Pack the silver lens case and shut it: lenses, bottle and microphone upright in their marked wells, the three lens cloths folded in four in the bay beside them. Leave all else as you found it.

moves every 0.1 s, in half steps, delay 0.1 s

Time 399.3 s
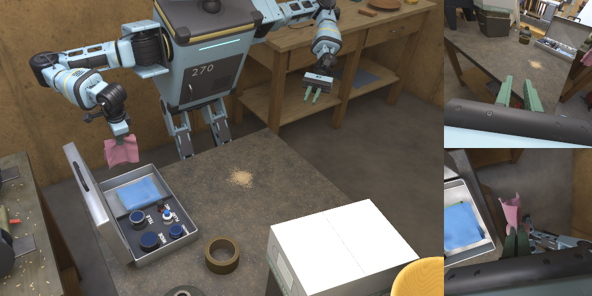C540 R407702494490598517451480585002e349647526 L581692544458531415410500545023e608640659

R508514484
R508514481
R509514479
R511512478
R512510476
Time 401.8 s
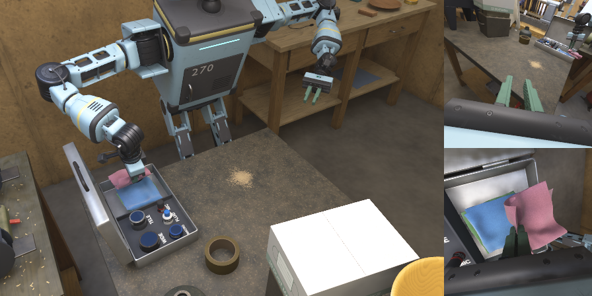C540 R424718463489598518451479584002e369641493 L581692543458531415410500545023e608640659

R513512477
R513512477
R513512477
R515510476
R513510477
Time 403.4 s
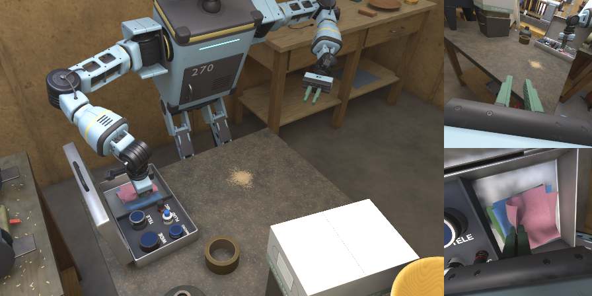C540 R431723451490598518450480584002e379642484 L581692543458531415410500545023e608640659

R504502495
hold
hold
R500500500500500500530
hold
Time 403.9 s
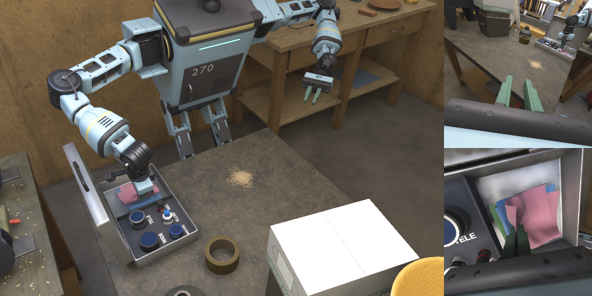C540 R431723450490598518450479584002e380642484 L581692543458531415410500545023e608640659

hold
hold
hold
hold
R502496494
R507492488
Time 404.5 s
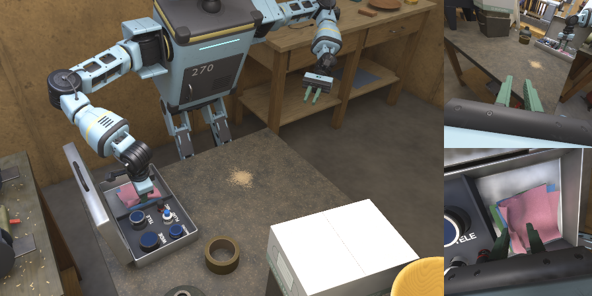C540 R431723450490598518450479584032e380642484 L581692543458531415410500545023e608640659

R510484485
R510478485
R509468486
R508462491
R505460497498498499500
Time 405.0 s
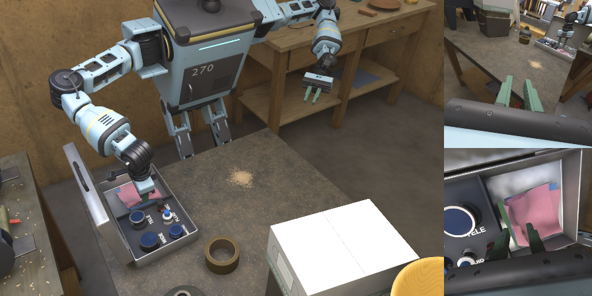C540 R433718447490598518450479584032e382641482 L581692543458531415410500545023e608640659

R500460503495496496500
R498458506491492495500
R499458507489490494500
R501460508489488491500
R500462510489488491500
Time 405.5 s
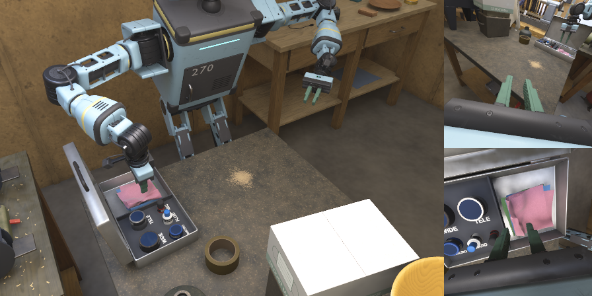C540 R434707447493599511445486582032e377638486 L581692543458531415410500545023e608640659

R501460511489488491500
R503462513491490492500
R504466514492492494500
R506472515495494496500
R506478512
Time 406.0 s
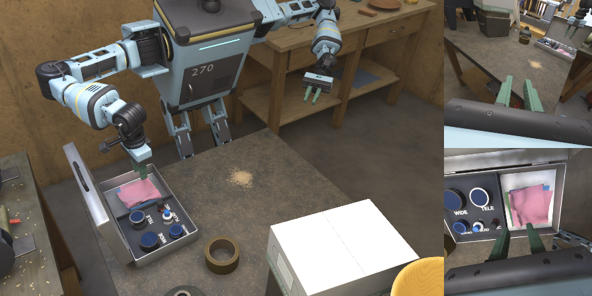C540 R434697451499600501436499577032e370638492 L581692543458531415410500545023e608640659

R504484508
R502492504500500500500
hold
hold
R502508501
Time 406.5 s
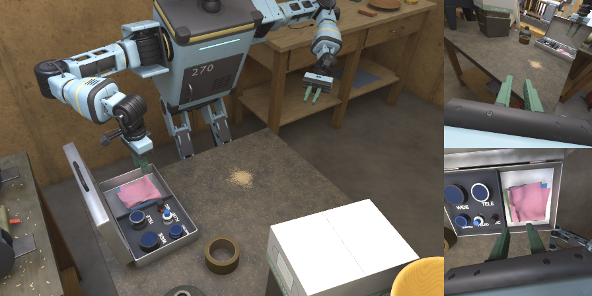C540 R435693453500600500435500576032e370637492 L581692543458531415410500545023e608640659

R504516501e500494497
R506526502
R509532502
R509540502
R509544502
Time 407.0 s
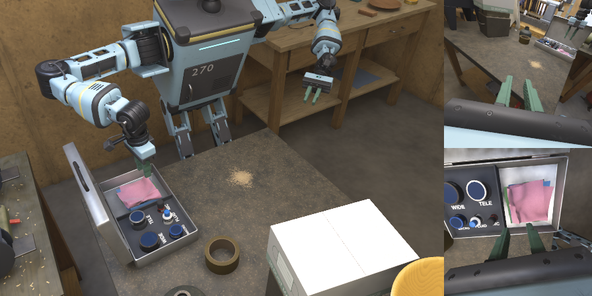C540 R437699453500600500435500576032e370637492 L581692543458531415410500545023e608640659

R506546502
R506546502
R504546501
R504544501
R502544501
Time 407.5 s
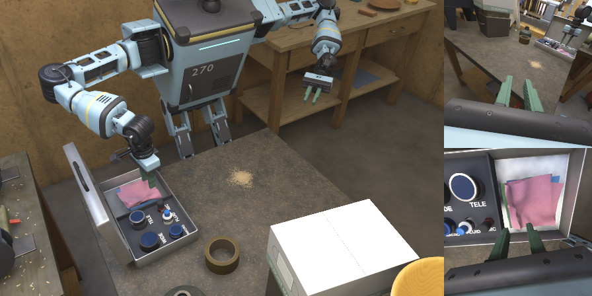C540 R438712453500600500435500576032e373640489 L581692543458531415410500545023e608640659

R502546501
R502542501
R500536500
R500528500e508500494
R500520500
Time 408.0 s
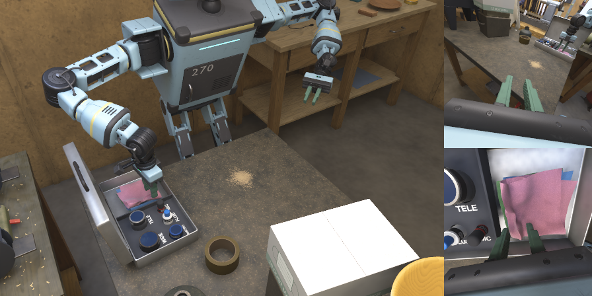C540 R439724454500600501435500576032e375642487 L581692543458531415410500545023e608640659

R501510498
hold
hold
hold
R500504500
R503508500
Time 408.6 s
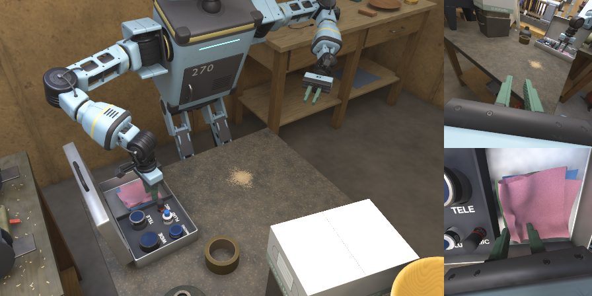C540 R439725453500600500435500576032e376642487 L581692543458531415410500545023e608640659

R503510500499500502500
R501508498
hold
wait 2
R502500501500500500493
hold
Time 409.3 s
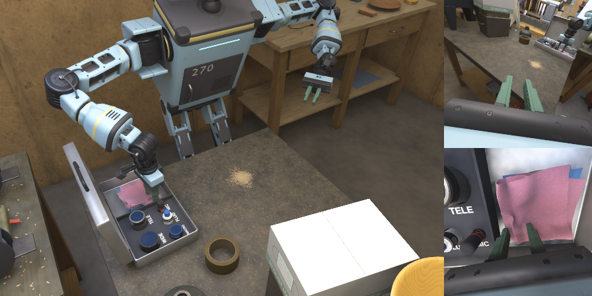C540 R439727453499600500435500576032e377642486 L581692543458531415410500545023e608640659

hold
R500500500500500500493
hold
R500500500500500500493
hold
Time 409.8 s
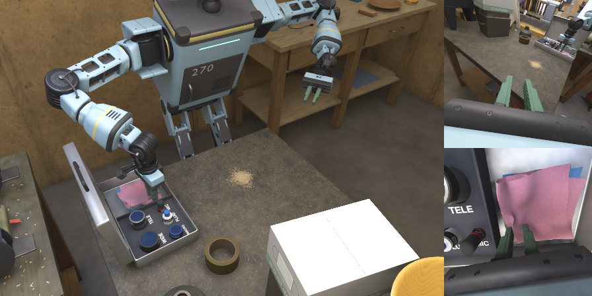C540 R439727453499600500435500576018e377642486 L581692543458531415410500545023e608640659

R500500500500500500496
hold
R500500500500500500497
hold
hold
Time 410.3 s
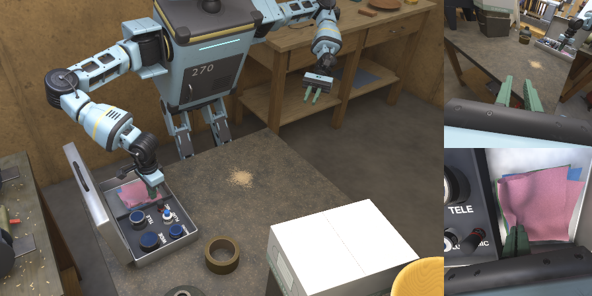C540 R439727453499600500435500576002e377642486 L581692543458531415410500545023e608640659

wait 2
R498494499500500500504
R498484499
R499474502
R497468500
R494462501
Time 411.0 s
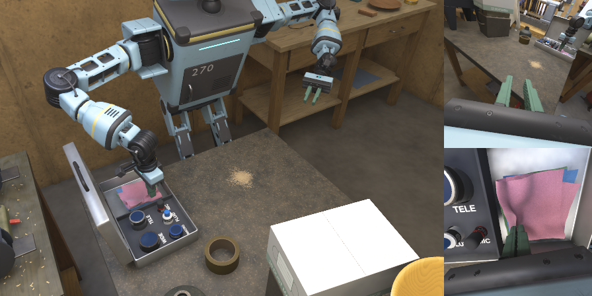C540 R439723453499600500435500576002e375642487 L581692543458531415410500545023e608640659

R492460504
R489460504501500498500
R488460506503502497500
R487460507503502497500
R487458507504502495500
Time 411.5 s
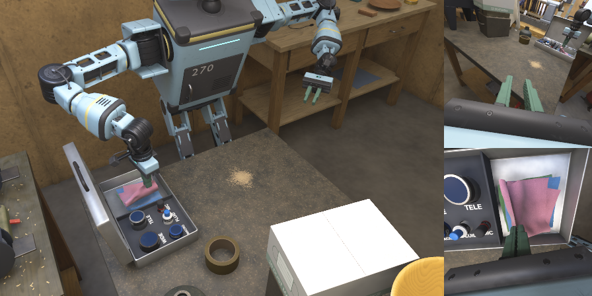C540 R437713454501600500435500576002e371640491 L581692543458531415410500545023e608640659

R488460508505502494500
R488460508505502494500
R488460508507502495500
R491458508505504494500
R494458508506504492500
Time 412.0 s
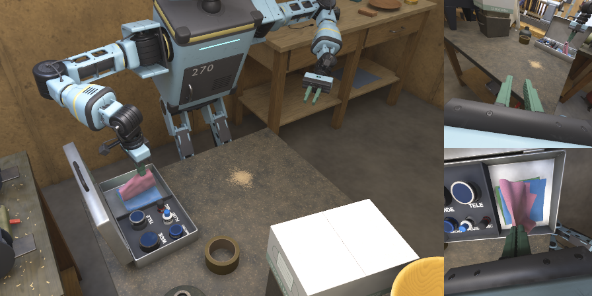C540 R433702457506600504437500578002e366640496 L581692543458531415410500545023e608640659

R496458507506502492500
R496458505505502494500
R498458506507502495500
R499462504507504495500
R500466503505504494500
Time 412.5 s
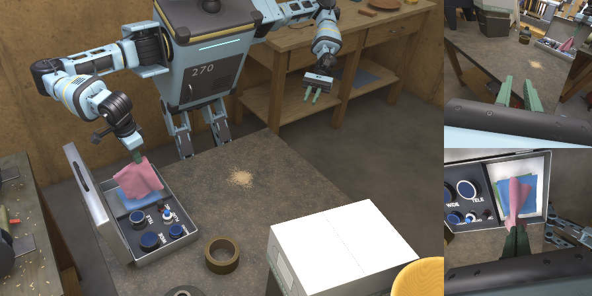C540 R432690459513599509439501579002e363639499 L581692543458531415410500545023e608640659

R500472503504502495500
R499482502503500497500
R500490500503500497500
hold
hold
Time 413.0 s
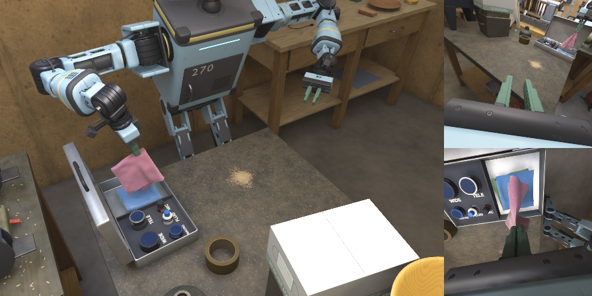C540 R432683459517598512440500580002e363639500 L581692543458531415410500545023e608640659

hold
hold
hold
hold
hold
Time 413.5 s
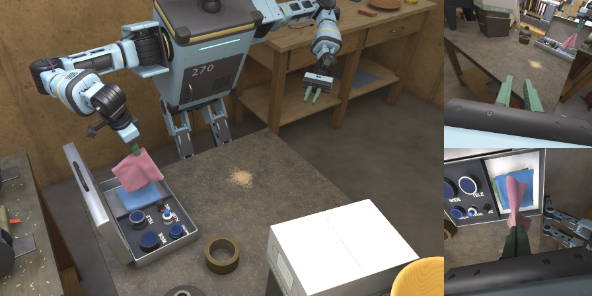C540 R432683459517598513440500580002e363639500 L581692543458531415410500545023e608640659

hold
hold
hold
hold
hold
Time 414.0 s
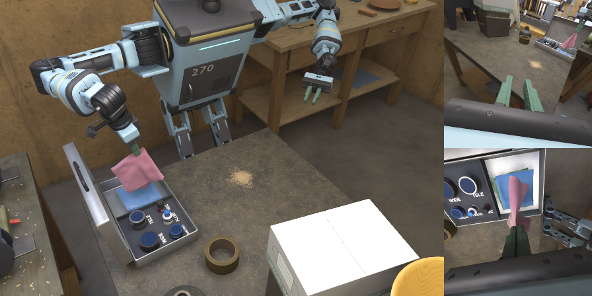C540 R432683459517598513440500580002e363639500 L581692543458531415410500545023e608640659

hold
hold
hold
hold
hold
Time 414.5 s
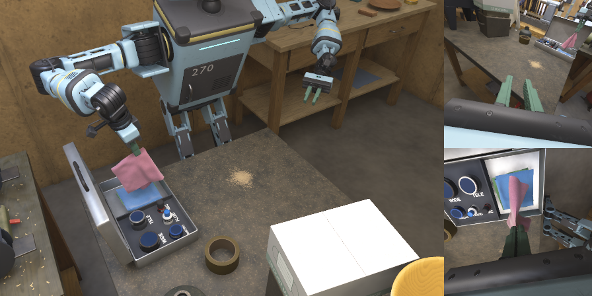C540 R432683459517598513440500580002e363639500 L581692543458531415410500545023e608640659

R500494500501502498500 L492494494500502500537
R500488500503502497500 L482486488499504502500
R500482500504500495500 L471480479499504502500
R502476501504500495500 L463474472499504502500
R503470500505500494500 L457470470497506503500
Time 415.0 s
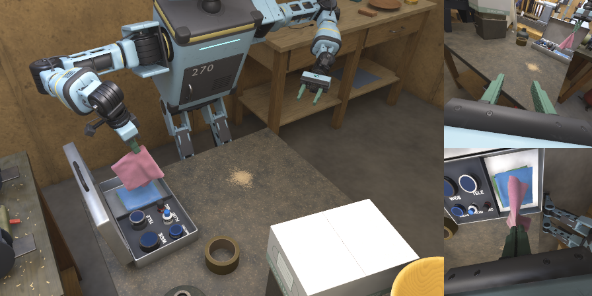C540 R432680459520597514441500581002e363639500 L576688540455530416412500547059e609641658

R504468501505500494500 L451466468496506502500
R504470501505502494500 L453466466496506502500
R504470501504502493500 L454466468497506503500
R506470502505500491500 L451466468497506503500
R506470502506500492500 L450464467497506503500
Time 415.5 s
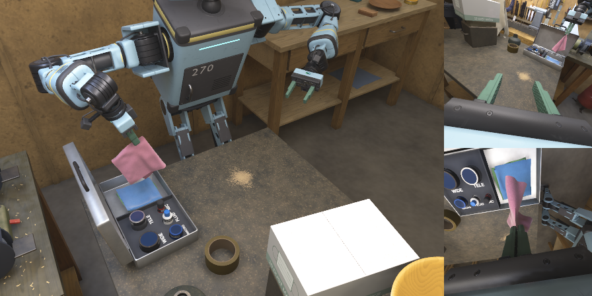C540 R433672460526595518442501581002e363638500 L563679532450527418415499552060e613646650

R507470501506502492500 L450464467497508503500e520500447
R507468501506502492500 L448466468497508503500
R506468502508500491500 L448466468497508503500
R506470502508500491500 L447466470497508503500
R507470504506502489500 L449462471497508503500
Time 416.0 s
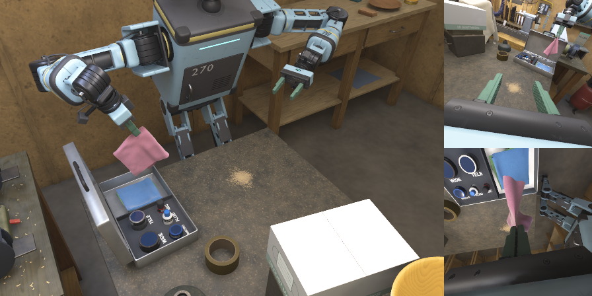C540 R435663460534591524442500581002e364637499 L549670523443524421419499559060e618647635

R510470503506502489500 L449462471497508503500
R510470503508502491500 L449462471497508503500e505514434
R510470503506502492500 L449462471497508503500e503510433
R510470503506500492500 L449460471496510502500
R510470503508500491500 L447462473496510502500
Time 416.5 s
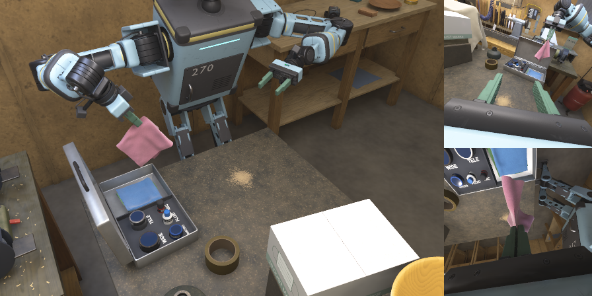C540 R437655461542586528443501582002e365636498 L534659515436520426424498565060e619651617

R512470504506502489500e504490498 L447462473497508503500
R512470504506502489500e503488500 L447462473496508505500
R512470504508500491500 L447464473496508505500
R515474504506500492500 L447470473497508503500
R515472504506502492500 L446468471496508502500
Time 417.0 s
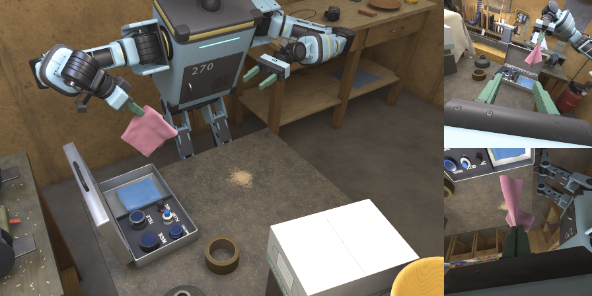C540 R441647462550580534444500583002e366633497 L520649508430516431430498571060e617653598

R513470506506502492500 L445470473496508502500e480496427
R512470504505502491500e505492497 L446472471497508503500e476494429
R512470504504500493500 L444474470497508503500e470498432
R515468504504500493500 L443474472496508502500
R515474504505500494500 L443480472496508502500
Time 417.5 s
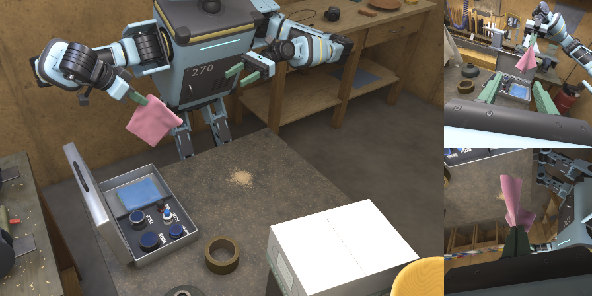C540 R444638464556575537444501583002e367631495 L504641500424513436436499576060e610653578

R515472504504502495500 L443480469497508503500
R513472506504502495500 L440482469497506503500
R515472504 L440484469496506502500e456496443
R516472505501500498500 L440486469499506502500e455490448
R516474505 L445486473499506502500e455492453
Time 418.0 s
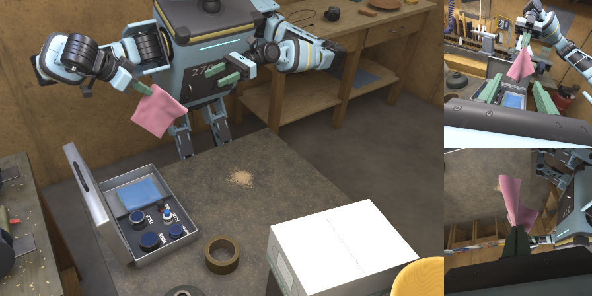C540 R448631465559571539445500584002e370629493 L488637491419509441441500581060e599653561

R512478504 L448488475497504503500e459496459
R510482503 L460494480497504503500e464496468
R507484504 L470494486497504500500e478496479
R506490502 L484496492
hold
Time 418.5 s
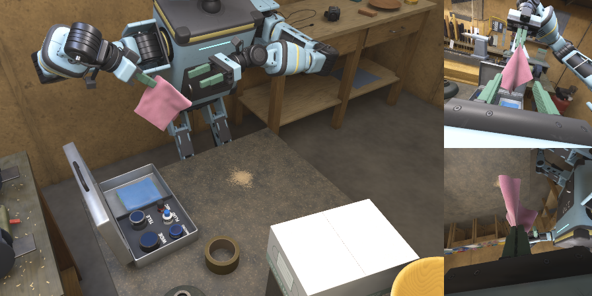C540 R451626466559571539445500584002e372626492 L476634486417507445445500583060e589651552

hold
hold
hold
hold
hold
R500502503500496500500 L503504503506506502493
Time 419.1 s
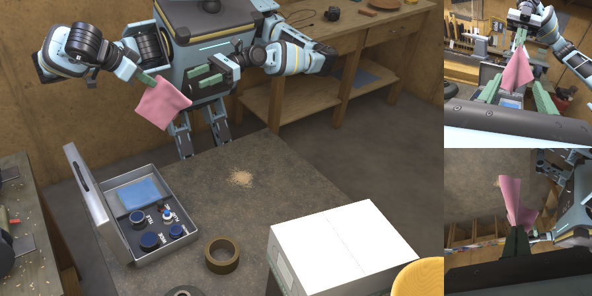C540 R451625466559571539445500584002e373626491 L476634486417507445445500583060e588651551

R500504503500492500500 L509506505509510505500
R502504504500490500500 L513504506509510505500
R503502505500492500500 L513506506509510505495
R503502505500492500500 L511506506509510505500e516458513
R502504507500490500500 L515508504512510507500e508516509
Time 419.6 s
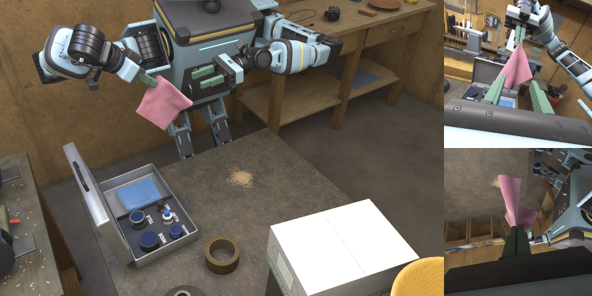C540 R452626467556571542440500580002e374626490 L478636487413508452451493587048e592641554

R502508507500486500500 L515514507516514508500e499574504
R505508509500484500500 L514516509516518508500e489596501
R505508509500484500500 L509520508518522510500e481590498
R504506511500482500500 L505518504520522511500e474572494
R502508510500482500500 L502520501521522509500e469558493
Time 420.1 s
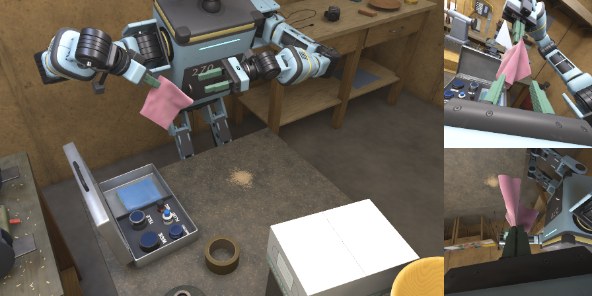C540 R453628469550571549430500572002e376625489 L482639489406507466466476591048e591657555

R504508511500482500500 L497520500521520509500
R504508511501482498500 L498522499520520511500
R504508511501482498500 L497524500518520510500
R504506511500482500500 L497524500518520510500
R505506509500484500500 L497524497516518508500
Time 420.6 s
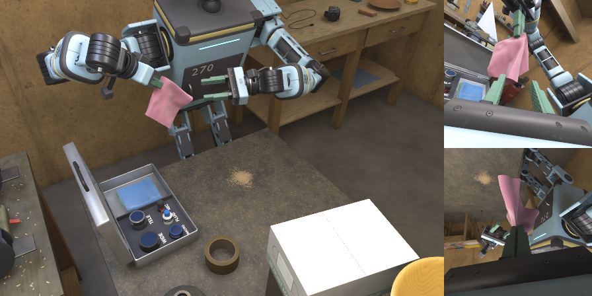C540 R454630472542571557419501559002e379624487 L482645489401503487487457589048e583669553

R504506508502486501500 L497524497516516508500
R502506507502488501500 L497520497515514507500
R502504507500490500500 L497514497511512506500
R502502504500492500500 L498508499507508504500
L500504500
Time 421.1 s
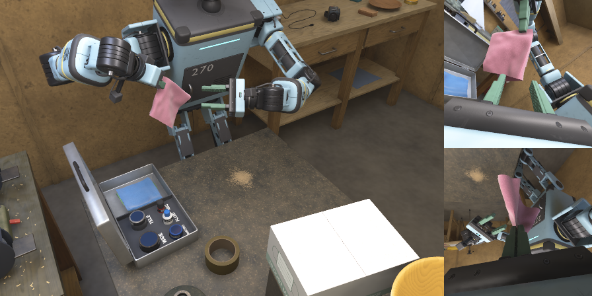C540 R455632474534571562412500548002e382624485 L481650488400496502504445583048e575675551

hold
hold
hold
hold
hold
hold
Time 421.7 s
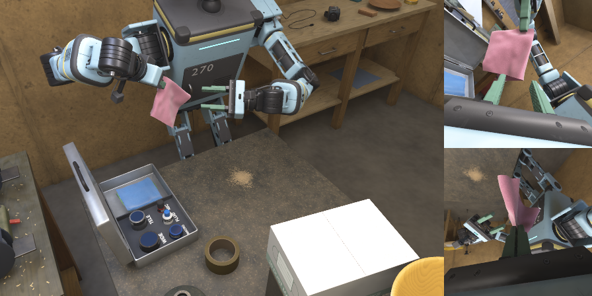C540 R455632474533571563411500546002e382624484 L481651488400496503505443582048e575675550

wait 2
L497500500500500500512
L486500499
L474500500
L469500500
L469500500
L469500500
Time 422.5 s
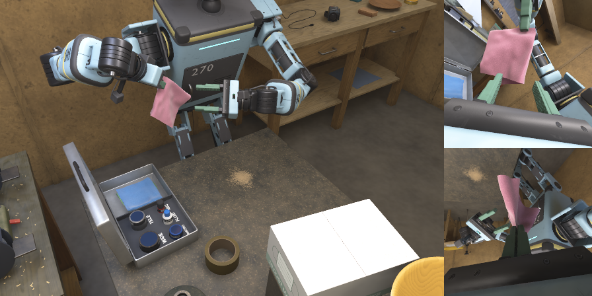C540 R455632474533571563411500546002e382624484 L476651488400496503505443582060e572675549

L469498500
L470498499
L472498500
L482500500
hold
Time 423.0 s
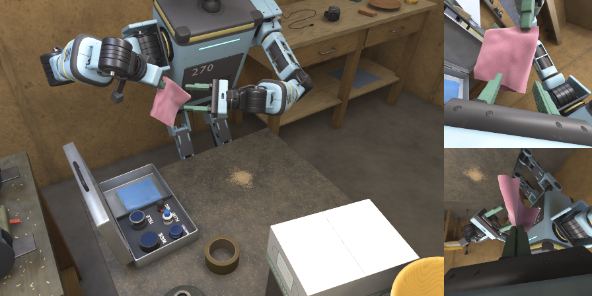C540 R455632474533571563411500546002e382624484 L468650489400496503505443582060e568674546

hold
hold
L500500500500500500493
hold
hold
L500500500500500500493
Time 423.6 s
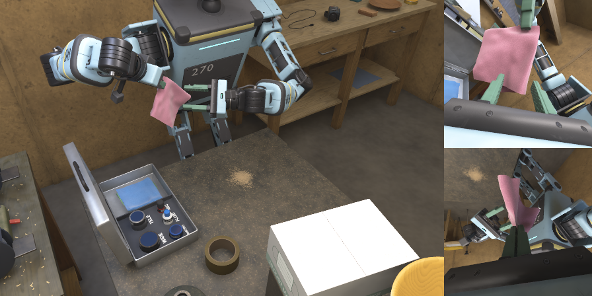C540 R455632474533571563411500546002e382624484 L467650488400496503505443582053e567674546

hold
L500500500500500500493
hold
L500500500500500500493
hold
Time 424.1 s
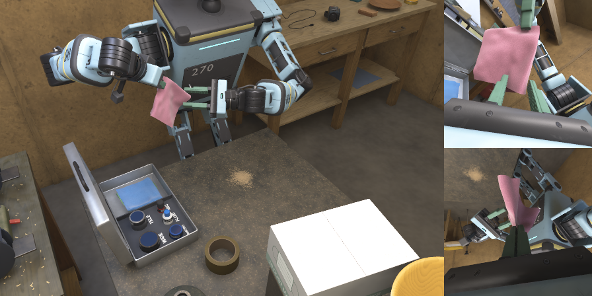C540 R455632474533571563411500546002e382624484 L467650488400496503505443582032e567674546

L500500500500500500493
hold
L500500500500500500493
hold
L500500500500500500493
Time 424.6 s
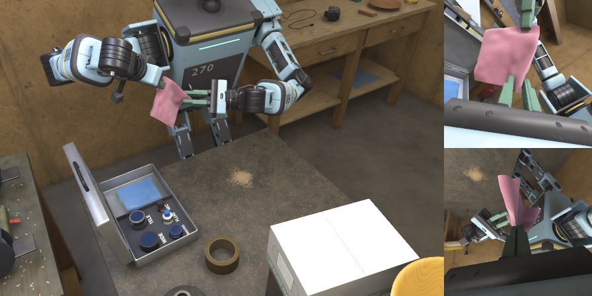C540 R455632474533571563411500546002e382624484 L467650488400496503505443582018e567674546

hold
L500500500500500500496
hold
L500500500500500500497
hold
